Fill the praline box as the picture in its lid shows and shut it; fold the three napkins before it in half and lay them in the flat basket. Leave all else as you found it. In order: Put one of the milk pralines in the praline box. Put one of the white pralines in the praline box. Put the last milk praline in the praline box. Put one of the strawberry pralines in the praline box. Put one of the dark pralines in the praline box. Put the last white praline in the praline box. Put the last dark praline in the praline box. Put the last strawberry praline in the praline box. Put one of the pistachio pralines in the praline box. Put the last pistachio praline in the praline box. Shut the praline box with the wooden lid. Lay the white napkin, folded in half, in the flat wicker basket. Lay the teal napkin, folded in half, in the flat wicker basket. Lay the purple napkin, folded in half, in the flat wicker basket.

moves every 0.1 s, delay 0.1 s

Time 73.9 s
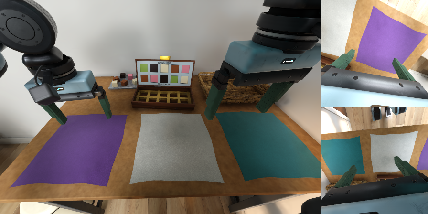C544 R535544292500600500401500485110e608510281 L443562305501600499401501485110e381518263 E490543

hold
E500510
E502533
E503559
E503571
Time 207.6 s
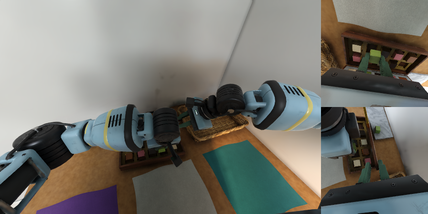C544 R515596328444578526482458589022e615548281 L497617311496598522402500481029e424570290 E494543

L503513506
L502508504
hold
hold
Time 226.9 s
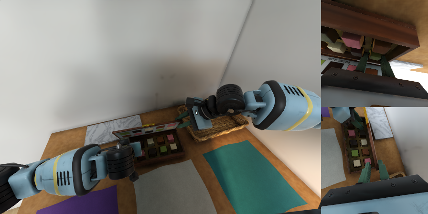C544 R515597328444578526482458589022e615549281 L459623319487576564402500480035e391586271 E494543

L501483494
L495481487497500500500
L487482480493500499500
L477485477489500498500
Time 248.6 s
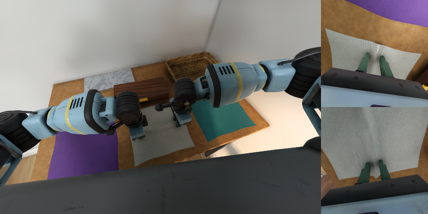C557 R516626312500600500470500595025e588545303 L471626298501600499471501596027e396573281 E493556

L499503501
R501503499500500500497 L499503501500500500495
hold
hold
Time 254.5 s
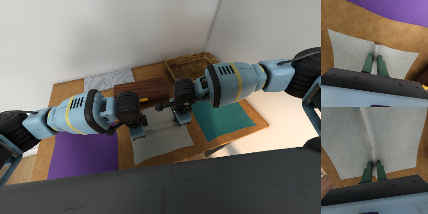C557 R516626312500600500471500596014e588545303 L471626298500600499470501596015e397573281 E493556

R500503500499500500493 L499503500500500500494
R500504500499500500493 L499503500500500500494
R501503500500500500495 L500503500500500500495
hold
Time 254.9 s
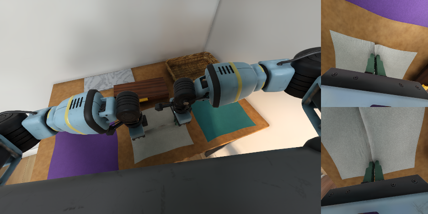C557 R516626312500600500471500596002e588545303 L471626298501600500471500596002e396573281 E493556

L500504500
hold
L500503500
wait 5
R501501499 L500501500
R501499499 L500498500
R500493500 L500493500
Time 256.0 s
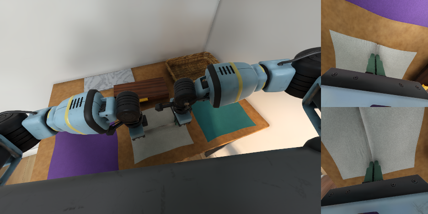C557 R516626311500600500471500596002e588545303 L471625298501600500471501596002e396572281 E493556

R500488500 L500488500
R500485500 L500485500
R500484500 L500484500
R500481500 L500481500
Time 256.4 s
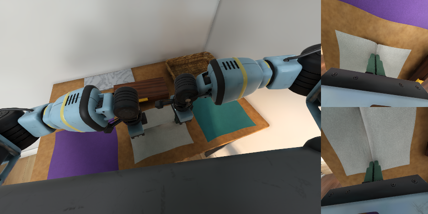C557 R516620312500600500471500596002e589542303 L471619298501600500471500596002e396570282 E493556

R499477501 L500477500
R499474500 L500474501
R499473500 L500473501
R500473501e502483499 L500472501e500477508
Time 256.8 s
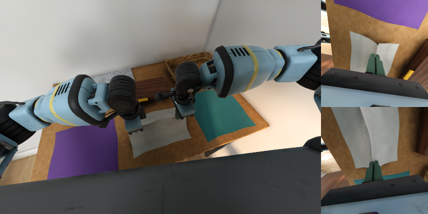C557 R516609312500600500471500596002e590537302 L471608298501600500471500596002e397565284 E493556

R500472501e502482498 L500472501e499470509
R500472501 L500472501e500473507
R499473501 L500473501e500475505
R499473501 L500472501e501471505
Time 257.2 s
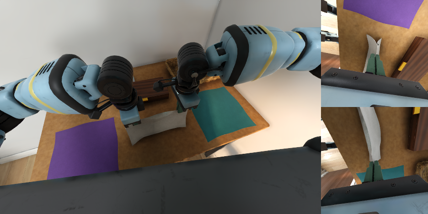C557 R515596312500600500471500596002e590529302 L471595299500600500471500596002e396553288 E493556

R500472500500499500500 L500472501e501474504
R500472501 L500473501e499475502
R499473501 L500472501e499471501
R499474501 L499473501e502476501
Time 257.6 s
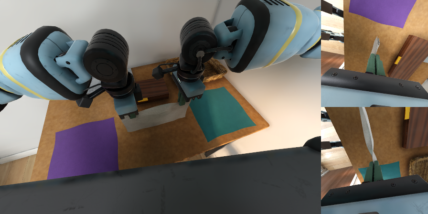C557 R515584313500600500470500595002e591523300 L471583299500600500471500596002e396540289 E493556

R499476500 L500476501e503484501
R500482500 L500483501e501486500
R500489501 L500489501e500486499
R500496501 L500495501
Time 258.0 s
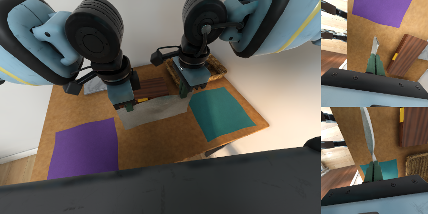C557 R515575313500600500470500595002e591519300 L471575300500600500470500596002e396533289 E493556

hold
hold
R500500500
hold
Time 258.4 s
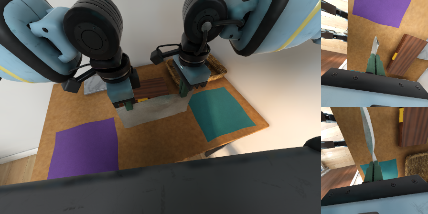C557 R515575313500600500470500595002e590519300 L471575300500600500470501596002e396533289 E493556

hold
hold
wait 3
R501500504 L501500503
R502500510501499500500 L503500508501499501500
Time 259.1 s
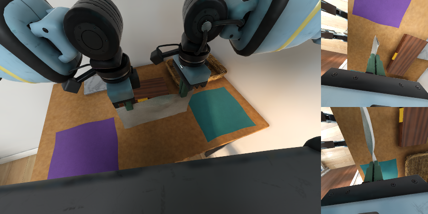C557 R515575314500600500470500595002e590519300 L471575301500600500470500596002e397533289 E493556

R504500519502498500500 L506500515502497501500
R506500526503496501500 L509500521502496501500
R507500530503496501500 L511500524503496501500
R507500532503496501500 L511500525503496502500
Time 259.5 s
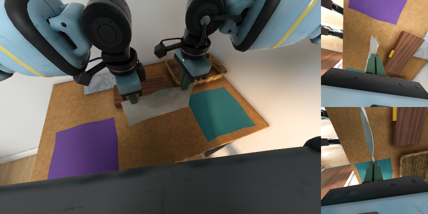C557 R518575324499600503466497594002e591521300 L475575309499600503466497594002e402532291 E493556

R507499532503496500500 L510500525503496502500
R507499532504496500500 L510500525503496501500
R506500533504496501500 L511499526503495501500
R506500532503496501500e498501501 L511499525503495501500
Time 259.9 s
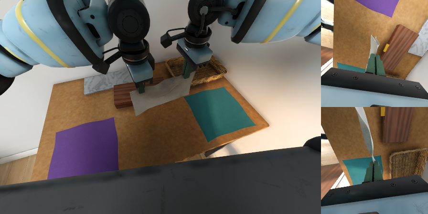C557 R521575337499600507461493592002e591522300 L479575319496600506460493592002e408532293 E493556

R507500532503495501500e495499502 L511500525503496501500
R507499532504495501500 L511500525503496501500
R507500532504496500500 L511501525503496502500
R507499532504496500500 L511500525503496502500
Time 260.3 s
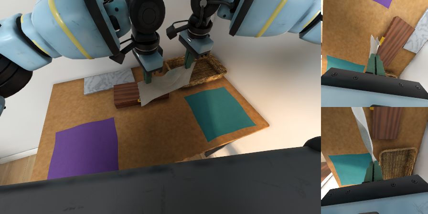C557 R525575353497599512454488588002e589523301 L485574331493599510454488588002e420530296 E493556

R507500532503496501500 L510500525503495501500
R507500532503496501500 L510499525503495501500e523493502
R507500533504496501500 L511500525503496501500
R507499532504496500500 L511500525503496501500
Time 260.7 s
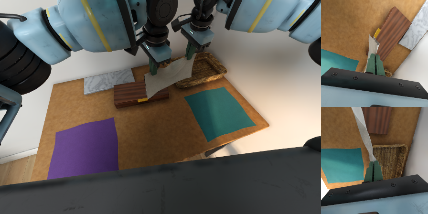C557 R529575367495598517449483584002e585525303 L490574343491599513448484584002e430528296 E493556

R507499531503496500500 L510501524503496502500
R505500528503496501500 L509500522503496502500
R504500520503497501500 L507500516503497501500
R503500513 L505500510
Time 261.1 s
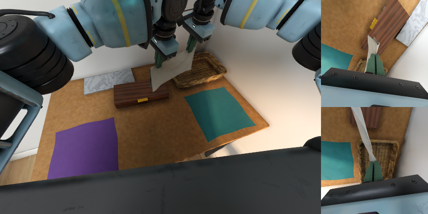C557 R532575379493598520444480580002e579526305 L494575352487598517444479580002e441528296 E493556

hold
L500500501
hold
hold
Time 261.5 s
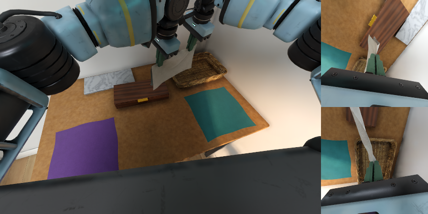C557 R532575380494598521444479580002e578527305 L494574353488598517444479580002e443528296 E493556

hold
B504501496
L500500500500499500500 B514505483
B527509466
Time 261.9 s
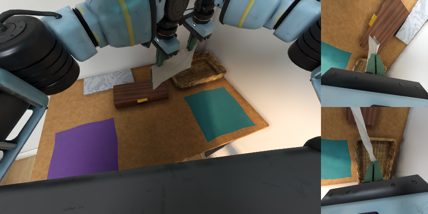C556 R532574380494597521444479580002e578527306 L494574354487598518444478580002e442529297 E493556

B540513451
B548515442
B552516437
R500500501 B550516439
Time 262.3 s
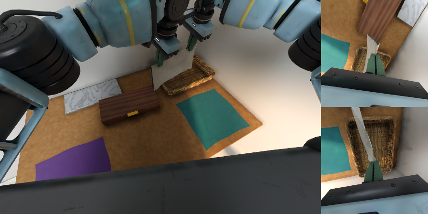C557 R532575380494598521444479580002e578527304 L494575353487598517443479580002e442528291 E493556

B544514446
B534511458
B520506475
hold
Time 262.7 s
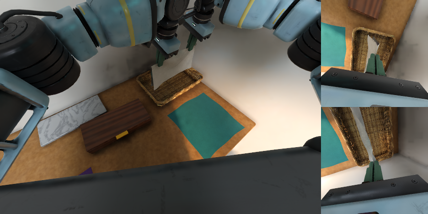C557 R532575380493598520444480580002e579526304 L494575353487598517443479580002e443528294 E493556

hold
hold
R500500500
hold
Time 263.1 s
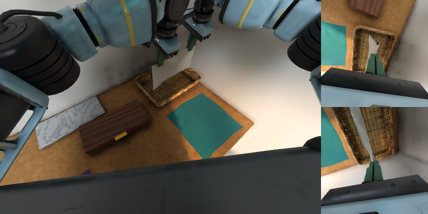C557 R532575380494598521444479580002e578527306 L494574353487598517443479579002e443529296 E493556

hold
hold
hold
hold
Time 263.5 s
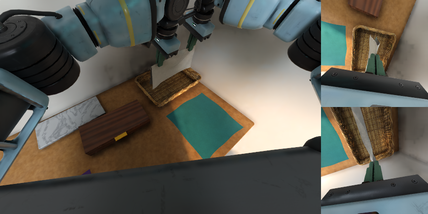C557 R532575380494598521444479580002e578527305 L494574353487598517443479579002e443528296 E493556

hold
hold
hold
hold
